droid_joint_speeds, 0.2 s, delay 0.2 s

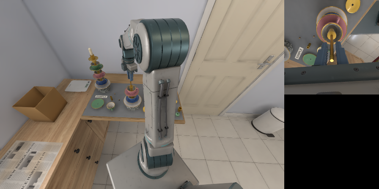R joints 23 11 11 103 -1 66 -105, 492 -102 1125, 0 2 -100, -100 -5 0, 17. Torso joints 543. Base. Head -31 48. Camera -9 109 1554, 58 -35 -74, -52 -86 0

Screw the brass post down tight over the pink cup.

[0.36, 0.06, 0.41, -0.03, -0.10, 0.04, -1.95, 1.00, 0.003, 0.000, 0.000, 0.00, 0.00, 0.00]
